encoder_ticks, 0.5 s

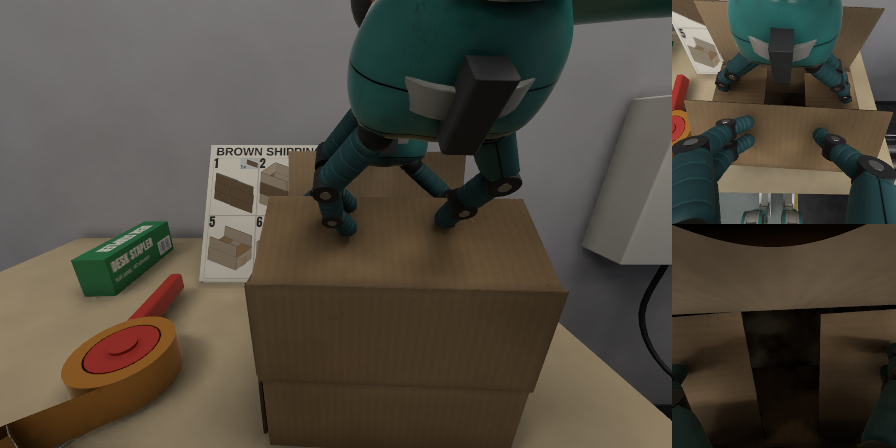R joints 90 37 -70 86 -93 91 -21, 490 -50 177, 2 -1 -100, -4 -100 1, 126, tips 0 -102 125, 12 103 128, -12 103 128. L joints 115 27 -90 118 -114 86 27, 404 -50 236, 62 0 -78, -3 -100 -3, 64, tips 0 41 145, 12 -40 146, -12 -41 147. Torso joints 483. Base. Head 0 20. Camera 200 0 300, 94 0 -34, 0 -100 0
3073,2465,1253,3021,990,3086,1810,126,0,-102,125,12,103,128,-12,103,128,3361,2358,1027,3395,748,3025,2359,64,0,41,145,12,-40,146,-12,-41,147,483,0,0,2048,2047,2276

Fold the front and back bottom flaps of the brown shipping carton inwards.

3068,2463,1248,3021,987,3083,1809,126,0,-101,127,12,102,128,-12,102,129,3365,2282,951,3403,665,3073,2429,67,0,44,146,12,-41,146,-12,-41,147,483,0,0,2048,2047,2276
